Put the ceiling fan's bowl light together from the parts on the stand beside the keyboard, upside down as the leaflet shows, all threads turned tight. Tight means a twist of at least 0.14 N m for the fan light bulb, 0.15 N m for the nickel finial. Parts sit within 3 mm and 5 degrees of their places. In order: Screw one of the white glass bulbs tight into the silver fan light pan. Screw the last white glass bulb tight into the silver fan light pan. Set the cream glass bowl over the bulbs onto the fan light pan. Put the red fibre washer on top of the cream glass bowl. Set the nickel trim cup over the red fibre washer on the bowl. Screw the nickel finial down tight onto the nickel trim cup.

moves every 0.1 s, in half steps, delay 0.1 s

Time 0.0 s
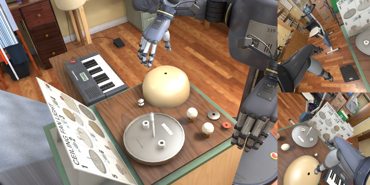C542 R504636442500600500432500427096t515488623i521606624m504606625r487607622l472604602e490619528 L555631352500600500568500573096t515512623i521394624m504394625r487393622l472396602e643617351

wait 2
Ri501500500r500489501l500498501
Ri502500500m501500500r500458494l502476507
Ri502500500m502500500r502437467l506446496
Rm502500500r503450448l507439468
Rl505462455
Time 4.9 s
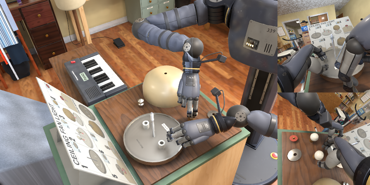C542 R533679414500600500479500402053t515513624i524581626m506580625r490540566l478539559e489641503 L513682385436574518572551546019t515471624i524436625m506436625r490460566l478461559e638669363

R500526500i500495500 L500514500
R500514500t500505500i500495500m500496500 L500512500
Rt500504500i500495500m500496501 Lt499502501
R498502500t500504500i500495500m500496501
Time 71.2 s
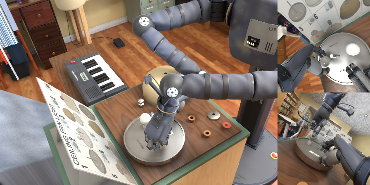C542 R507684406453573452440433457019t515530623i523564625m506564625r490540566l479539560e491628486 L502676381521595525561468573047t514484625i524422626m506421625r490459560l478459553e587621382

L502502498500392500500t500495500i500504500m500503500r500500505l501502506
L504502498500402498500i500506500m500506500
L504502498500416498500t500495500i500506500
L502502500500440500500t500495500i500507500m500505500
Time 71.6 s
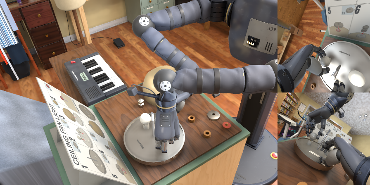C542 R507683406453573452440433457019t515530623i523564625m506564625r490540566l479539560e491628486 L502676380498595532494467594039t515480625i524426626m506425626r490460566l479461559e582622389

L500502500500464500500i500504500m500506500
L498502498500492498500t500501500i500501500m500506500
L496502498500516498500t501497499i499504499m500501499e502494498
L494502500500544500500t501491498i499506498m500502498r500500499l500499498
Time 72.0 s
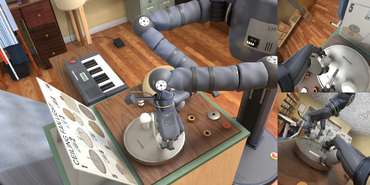C542 R507683406453573452440433457019t515530623i523564625m506564625r490540566l479539560e491628486 L502676380491595531474468591035t514479625i524428626m506429626r490460566l479461560e581622391

L492502499502570500500t501489498i499507498r500500497l501500497
Rt497478503 L492502499502590500500m500503499l501500497
L492502499500602500500i499507499m500504499r500500497l501499497e525496464
L492502501500608500500r500500497l501500497e526500468
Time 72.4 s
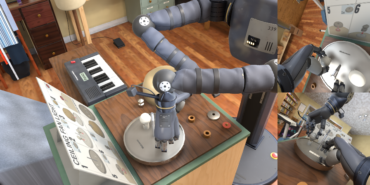C542 R508683406453573452440433457019t515530623i523564625m506564625r490540566l479539560e491628486 L502676380507594532518467593034t515478624i524428625m506429625r490460564l479461557e585622386

Rt498477502 L492502503502608500500t500490498i499508499l500500498e522506476
L494502506502608500500t500490498m500505499r500500497l500500498e513510483
L495502508502608500500t500489498i499509498l500500498
L495502508502610500500r500499497l500499498
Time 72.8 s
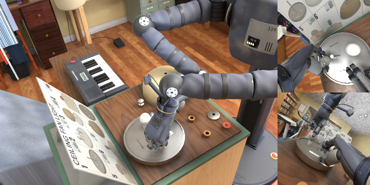C542 R508683406453573452440433457018t515531624i523564625m506564625r490540566l479539560e491628486 L502676381530594514584467543034t514477624i524428626m506428625r490460560l479460554e588623380

L497502508502608500500m500506498l500499498
L499502508502594500500r500499498
L500502506502574500500t501491499i499507499m500505499
L500502502502520500500t501497500i500503500m500502500r499500500
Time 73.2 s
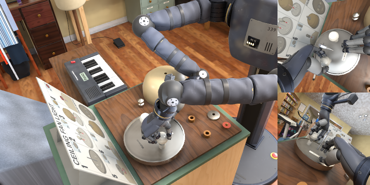C542 R508683406453574452440433457018t515531624i523564625m506564625r490540566l479539560e491628486 L502676381532595493593467481033t513477624i524428626m506429625r490459557l478460552e586626383

L498502498502460498500t501500500i500499500m500499500r500500501l500500501e511490487
Rt498477501 L498502494500420498500t501501500i500497500m500498500
L500504494500400498500t502503500i500496500m500497500
L501504492500392500500t501504500i500496500m500496500
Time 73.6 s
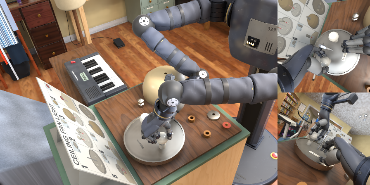C542 R508683406453573452440433457018t515530624i523564625m506564625r490540566l479539560e491628486 L502676381533594502594467505037t513479625i524426626m506426626r490459558l478459552e588624381

L501502492500390500500t501505500i500495500m500495500r500500502l501501502
Rt498477502 L501502492500390500500i500497500m500497500r500500504l501502503e491486509
L502502494500390500500r500501503l500501505e487486517
L502502494500390500500t501501500r500500502
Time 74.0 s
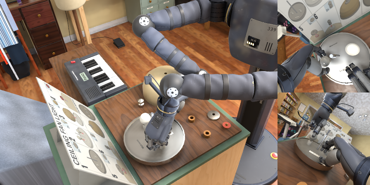C542 R507683406452573452440433457019t515530624i523564625m506564625r490540566l479539560e491628486 L502676381521595525561467573047t514484625i524422626m506422626r490459561l479461555e587621382

L502502496500392498500t501495500i499505500m500504500r500500505l500500504
L502502498500402498500i499506500m500506500
L504502500500416498500t500495500i500507500e473496540
L502502498500440500500t500495500i500507500m501506500
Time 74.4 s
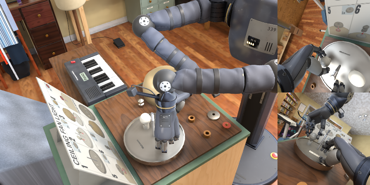C542 R507683406452573452440433457019t516530624i523564625m506564625r490540566l479539560e491628486 L502676381498594533494467594039t515480625i523426626m506426626r490459566l478461560e582621389

Rt497477502 L500502498500464500500i500502500m501506500
L500502500500482498500t500499499i500504499m500501499
Lt501494499i499505499m500502499r500500499l500500499
Lt501490498i499507498m499504498r500500497l501500497
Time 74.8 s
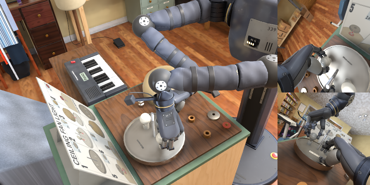C542 R508683406452573452440433457019t515530624i523564625m506564625r490540566l479539560e491628486 L502676380490595531471468590036t515479624i524428626m507428626r490459566l479461560e580621392

Lt501488498i499508498m500506498
L498502498500502500500r500500497l501499497
L498502498500510500500r500500497l501499497
L496502498500522500500
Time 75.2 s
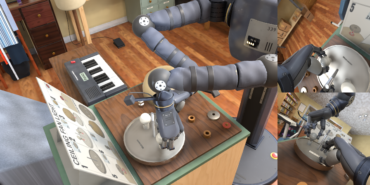C542 R507683406453573452440433457019t515530624i523564625m506564625r490540566l479539560e491628486 L502676380490595531472468590034t515478624i524429626m507429625r490459563l479461556e581621392

L494502498502544500500t501489498r499500497l500500498
L494502500502568500500
L492502499500590500500r500500497l500500498
L492502501500602500500e527494464
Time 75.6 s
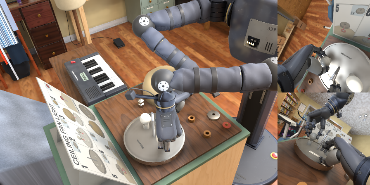C542 R508683406453573452440433457019t515530624i523564625m506564625r490540566l479539560e491628486 L502676380503594533509467594034t515478624i524429626m507429625r490460560l479460554e585621386

L492502503502608500500
L494502504502608500500r500499498l500499499
L494502506502608502500
L495502508500610502500
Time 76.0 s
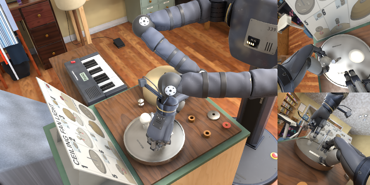C542 R508683406453574452440433457019t515530624i523564625m506564625r490540566l479539560e491628486 L502676380526594520574467559034t515477624i524428626m507429625r490459557l479460552e588623380

L497502508500610500500r499499499l500499499e498512500
L499502508502606500500e487508511
Rt498478503 L499502508502594500500
L502502506502574500500t501492499i499507499m500505499r500499500
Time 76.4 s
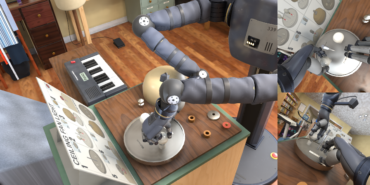C542 R507683406453574452440433457019t515530624i523564625m506564625r490540566l479539560e491628486 L502676381532595495594467488034t515477624i524428626m506428625r490458556l478458551e587625382

L500502502502520500500t501497500i500503500m500502500
L498502500502462498500t500501500i500499500m500499500r500501500
L500502496500420498500t501502500i500497500m500498500r500501500
Rt498477501 L501502492500398498500t501503500i500496500m500497500e516486477
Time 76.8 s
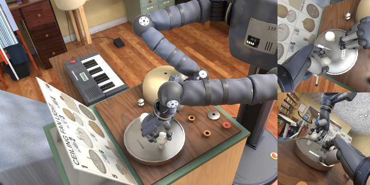C542 R508683406453574451440433457018t515531625i523564625m506564625r490540566l479539560e491628486 L502676381532595496594467487036t514479625i524428626m506427626r490458556l478458551e588625381

L501504488500392500500t501504500i500495500m500497500e509482487
L501504490500392500500t500505500i500496500m500496500r500501502l500501501e500484498
L501502492500390500500r500501506l501502506e491486509
L500500494500390500500t500502500m500499500r500501505l500501504e485488519
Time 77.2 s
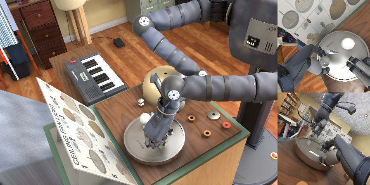C542 R508683406453573452440433457018t515531624i523564625m506564625r490540566l479539560e491628486 L502676381526595520574467559046t515483624i524422626m507422626r490459557l478459552e588622380

L502502496500390500500l500501503
L502502498500392498500t500496500i499505500m500504500r500500505l500501504
L502502498500402498500t500494500i499506500m500506500l501501504e471496542
L502504500500416500500i500507500m500506500
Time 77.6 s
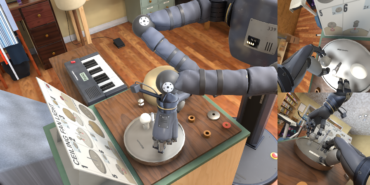C542 R508683406452573452440433457018t515530624i523564625m506564625r490540566l479539560e491628486 L502676381503595532509467594043t515482625i524424626m506424626r490460564l478461558e584621387

L502502498500440500500t500495500i500502500m500506500
L502504498500464498500t500496500m500503500
Rt497477502 L500502500500482498500t501498499i499504499m500502499
Lt501494499i499506499m500503499r500500499l500500499
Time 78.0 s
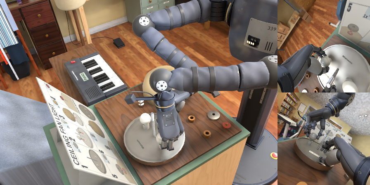C542 R508683406452573452440433457018t515530624i523564625m506564625r490540566l479539560e491628486 L503676381490595531472468590036t514479625i524427626m507428626r490460566l479461559e581621391

Lt502490498i499508498m500505498r500500497l500500497
Lt502489498i499508498m500506498l501500497
Lt502488498i499509498r500500497
Lr500500497l501499497
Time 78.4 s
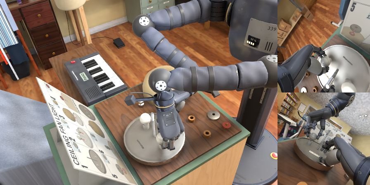C542 R508683406453573452440433457018t515530624i523564625m506564625r490540566l479539560e491628486 L503676381490595531471468590034t514478624i524428625m507429625r490460563l479461557e581621392

Li499508499
Lr500500497
Lr500499497l500500498
L496502500
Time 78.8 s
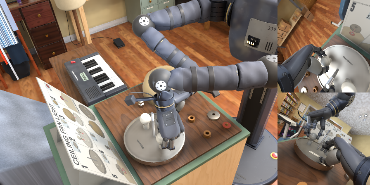C542 R508683406453573452440433457019t515530624i523564625m506564625r490540566l479539560e491628486 L503676381490595531471468590034t514478624i524428626m507429625r490460560l479460554e581621392

hold
Lr500499498l500499499
L498502500500504500500t502483496i499511497m499508497
L498502500500514500500t503477493i498515496m499512496
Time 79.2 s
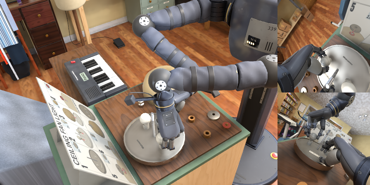C542 R508683406452573452440433457018t515530624i523564625m506564625r490540566l479539560e491628486 L503676381490595531471468590034t514477624i524428626m507429625r490459557l479460552e581621391

L496502498502530500500t503476493r499499499l500499499
L494502498502554500500i498516496
L492502499500576500500
L490502499500592500500t500476493r500499499e522494468
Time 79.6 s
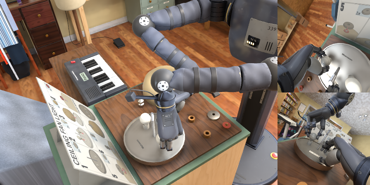C542 R508683406452573452440433457018t515530624i523564625m506564625r490540566l479539560e491628486 L503676381498594533492467594032t517477624i523428626m506431625r490458556l478459551e583621388

L490502501500600500500e526494468
L490502505502604500500t496476493e520502473
Rt499477502 L489502507502604500500e518510479
L491502509502606502500t490478493i499518496m501507498e515512483
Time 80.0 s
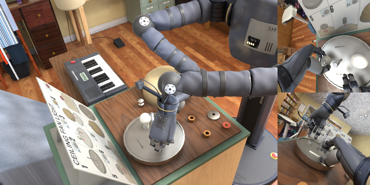C542 R508683406452573452440433457018t514530624i523564625m506564625r490540566l479539560e491628486 L503676380523594524563467571030t523475624i523427626m505434625r490457556l478458551e588622381

L491500513502606502500
Rt500477502 L491500519504606502500t496482494i499521495
Rt501477502 L492500523504602500500t501488497i500519496
Rt502477502 L496500526504592500500t506489497m500503498
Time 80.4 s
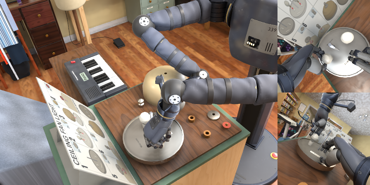C542 R508683406453574452440433457018t513531624i523564625m506564625r490540566l479539560e491628486 L502676378532595502594468508017t510464621i522424626m505439623r490457556l478458551e588625381

L500498528504576500500
Rt503477502 L502498530504552498500
L502500530504530498500
Rt504478502 L500500528504516498500
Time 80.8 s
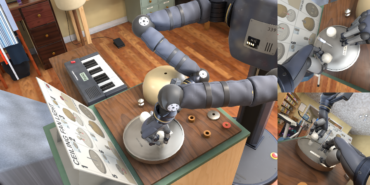C542 R508683406453574452440433456019t513530623i523564625m506564625r490540566l479539560e491628486 L502676378530594486589467467017t514465622i521425626m505442621r490457556l478458551e586626384

hold
Rt504479503 Lt503488496
hold
Lt502493498i501510498m500499500
Rt504479503 L502498526t500499500i500501500m500499500
Lt500501500i500499500
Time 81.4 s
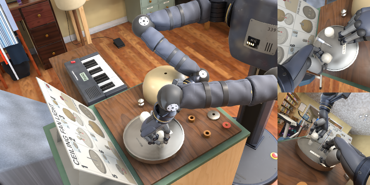C542 R508683406453574452440433456019t514530623i523564625m506564625r490540566l479539560e491628487 L502676378529595485588467465017t513466622i520424626m505443621r490457556l478458551e585626384

Rt505479503 L500498526t501503500i501498500m500497500
Rt505480503 Lt501504500i500497500m501496500
Lt501510501i500494499m501488501r500501502l500501501
Lt501514502i502492499m501481503r500502504l500501504
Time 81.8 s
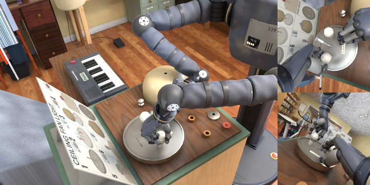C542 R508683406453574452440433456019t514530623i523564625m506564625r490540566l479539560e491628487 L502676378529594486587467464025t513470622i520420626m504440622r490457556l478458551e585626384

Lt501513502m502478503r500501503l500501503
L498498526i503498499m503479503r500501506l501501505
L498502500500500500500t501504500i503501499m504480502l500500503
Rt505480503 Li502503500m505492500r500500504l500500503
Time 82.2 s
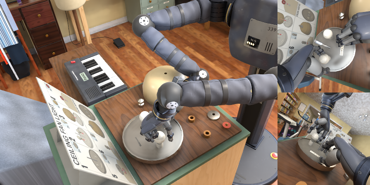C542 R507683407452574452440433457018t516531624i523564625m506564625r490540566l479539560e491628487 L502676380529595485587467463055t515484624i524413625m506414625r490459563l478460556e585626384

Li500506501m501504500r500500502l500500502
R502518494t502479503 Li499507501m499509500r500500502
R500518494t502479503 L500502496i499508500m498509500
Li499508500r500501501l501500501
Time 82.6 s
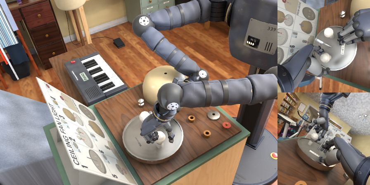C542 R507683407452574452440433457018t516531624i523564625m506564625r490540566l479539560e491628486 L502676379529595485587468464053t515485624i524415625m506419625r490459565l478460558e585626384

Rt502478502 Li500508500m500503500
Rt501478502 Li500509500
L500502496m500503500l500501501
Rt501478502 Li499510499
Li499510499
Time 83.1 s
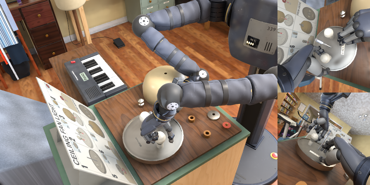C542 R507683406452574452440433457018t515531624i523564625m506564625r490540566l479539560e491628486 L502676379529595485587468464051t515485624i524417626m506421625r490460566l479461560e585626384

Li499510499
Lt500509500i499501500m501493500
R498518498t500477501 L500500496t500511500i499497500m501489500
Li500496500m501489499
Lt500504500i500496500m500495500
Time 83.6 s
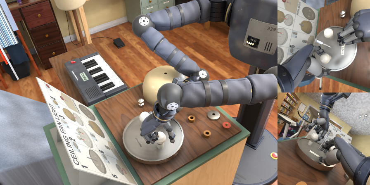C542 R507683406452574452440433457018t515531624i523564625m506564625r490540566l479539560e491628486 L502676379529594485587467464064t515493624i523415625m507413625r490460566l478461560e585626384

L498502498i500497500m499500500
Li500497500
Li500499500
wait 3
L497502508504496498500t500496500i500502500m500502500
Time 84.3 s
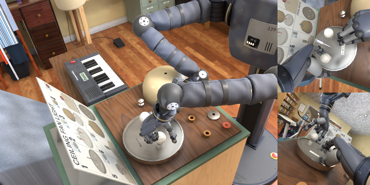C542 R507683406452573452440433457019t515530623i523564625m506564625r490540566l479539560e491628486 L502676379529594486587467464069t515495624i523411626m506411625r490460566l478461560e585626384

Rt499478503 L499502516504484498500t500494500i500510500m500505500
L497502510502462498500t500494500
L496502498500442500500t500494500i500504500m500505500
L494502494500426500500t500495500i500502500m500505500
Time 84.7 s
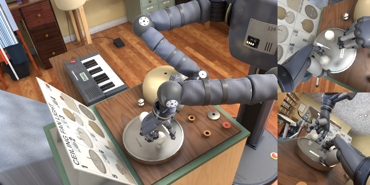C542 R507683406452573452440433457018t515531624i523564625m506564625r490540566l479539560e491628486 L502676381532594493593467482057t515490624i523420626m506416625r490460566l478461560e587626382

L494502494500416500500t500500501i500501500m501500500
L495502492500412500500t500494500i500505500m500503500l500500499e502486494
L496502494500412500500t501485498i500509499m500507499r500500497l501500497e502484500
L498502494500412500500t500498500i501500500m500503500r500500501l501500500
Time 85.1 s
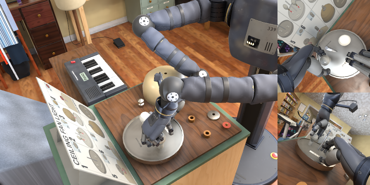C542 R507683406452573452440433457018t515531624i523564625m506564625r490540566l479539560e491628486 L501676381530595513586467539049t515485625i523422626m506419625r490460566l478461559e588624381

L498504496500412498500i500498500r500500501l500500501
R498518498t498477502 L498502494500412498500i500497500
L498502496500414500500t500496500i500505500m500504500
L498502498500422500500t500495500i500505500m500505500e482492529
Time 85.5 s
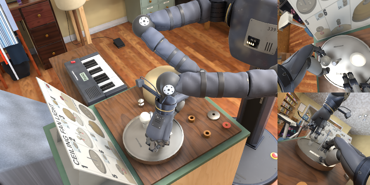C542 R507683406452573452440433457018t515531624i523564625m506564625r490540566l479539560e491628486 L501676381515595529544467584047t515484625i524421625m506422625r490460566l478461560e585623385

L498504498500432500500t500494500i500505500m500505500
L498502498500452500500t500495500i500506500m500505500
Rt498477501 L498504500500474498500t500501500m500505500
L498504498500496498500t501496499i499502499m500502499
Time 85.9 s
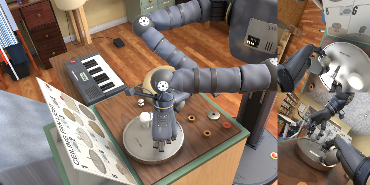C542 R508683406452573452440433457018t515531624i523564625m506564625r490540566l479539560e491628486 L500676381501595533504467594036t514478625i524428626m506427626r490460566l478461560e582622390

L498502500500514500500t502486497i499505499m500505498r500499498l501499498
L496502500500538500500t503476494i498509498m500509497r500500497
L494502500500556500500t502476493i498512497m499511496r500500497l501500497
L494502500500570500500t501476493i499514497m500512496r500500497l501500497
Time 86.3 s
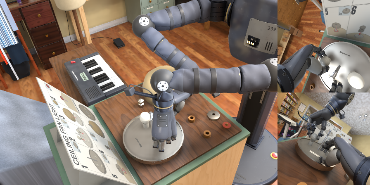C542 R507683406452573452440433457019t515530623i523564625m506564625r490540566l479539560e491628486 L500676381507595532521468592033t517476624i523428625m506429625r490460564l479460558e583623387

L492502501502582500500t497477493r500500497e518500477
L492502501502586500500t494477493m501510497r500500497l500500498e511500481
L494502504502586500500t490477493r500500497l500500498e511506485
L496502504502586500500t487478493l500500498
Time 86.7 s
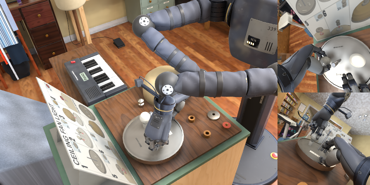C542 R507683406453573452440433457019t515530623i523564625m506564625r490540566l479539560e491628486 L499676381524595522569467565029t525474624i524430625m505429625r490460560l479460555e586623384

Rt499478503 L500504500502584500500t486480493i498510497m501512496r500499497l500499498
L504504494500576500500t485482494i499507498m500513496l500499498
Rt497478502 L505504488500564500500
Rt496478502 L503504484500546500500t485486495i500503499m500514495r499499499l500499499
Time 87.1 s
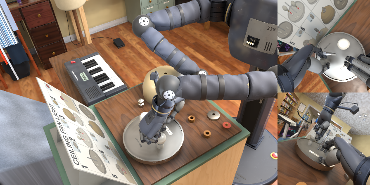C542 R507683406452573451440433457018t517531624i523564625m506564625r490540566l479539560e491628486 L499676384532595505593467515019t524468622i523437624m506429625r490459557l479459552e585625384

Rt495478502 L503506482500526500500t484488495i500501500l500499499
L503506480500510500500r500499499
Rt495477502 L504506478500502498500i499502500m500510497r500498499
Rt494477502
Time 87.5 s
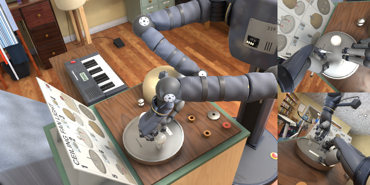C542 R507683406452573451440432457018t517531624i523564625m506564625r490540566l479539560e491628486 L499676384532595500595468498016t524466622i523438624m507431624r490458556l478458551e585626384

Lm500511496
Lt493493498i500501499m500508497
Rt493477501 L504504478t496497499i500500499m500503499
Lt500501500i500499500m500499500r500501500
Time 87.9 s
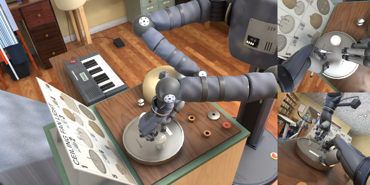C542 R507683406452573451440432457018t516531624i523564625m506564625r490540566l479539560e491628486 L499676384532595500595468498016t525466622i523439623m507431624r490457556l478458551e585626385

L501502482t499502500i500498500m500498500
R500514502 Lt497504500i500497500m499497500
R500500502t493476502 L501500486t496505501i500497500m499496500
R498480504t493471501i500506500m500506500 L501494488t491518502i500484501m499488500r500501504l500501504
